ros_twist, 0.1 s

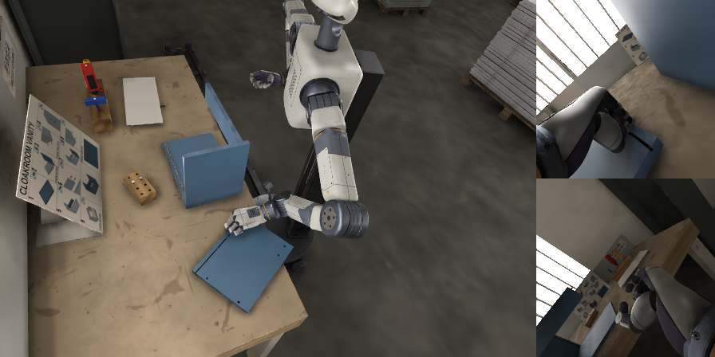R 213 -302 1000, 58 82 -1, 82 -58 0, 10, tips 17 29 107, 18 65 108, 7 43 74, -10 40 66, -22 39 59. L 321 387 864, 48 13 -86, -83 -23 -50, 0, tips 21 -44 80, 17 -49 125, 6 -44 75, -10 -40 66, -23 -39 60. Base. Camera 394 987 1888, -17 -62 -76, -98 7 16

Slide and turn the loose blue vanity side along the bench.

right_twist: {linear: {x: 0.000, y: 0.000, z: 0.000}, angular: {x: 0.00, y: 0.00, z: 0.00}}
right_gripper: {position: 0.010}
right_thumb: {thumb_x: 0.000, thumb_y: 0.000, thumb_z: 0.000}
right_index: {index_x: 0.000, index_y: 0.000, index_z: 0.000}
right_middle: {middle_x: 0.000, middle_y: 0.000, middle_z: 0.000}
right_ring: {ring_x: 0.000, ring_y: 0.000, ring_z: 0.000}
right_little: {little_x: 0.000, little_y: 0.000, little_z: 0.000}
left_twist: {linear: {x: -0.136, y: 0.007, z: -0.003}, angular: {x: 0.00, y: -0.01, z: 0.32}}
left_gripper: {position: 0.000}
left_thumb: {thumb_x: 0.000, thumb_y: 0.000, thumb_z: 0.000}
left_index: {index_x: 0.000, index_y: 0.000, index_z: 0.000}
left_middle: {middle_x: 0.000, middle_y: 0.000, middle_z: 0.000}
left_ring: {ring_x: 0.000, ring_y: 0.000, ring_z: 0.000}
left_little: {little_x: 0.000, little_y: 0.000, little_z: 0.000}
cmd_vel: {linear: {x: 0.000, y: 0.000}, angular: {z: 0.00}}
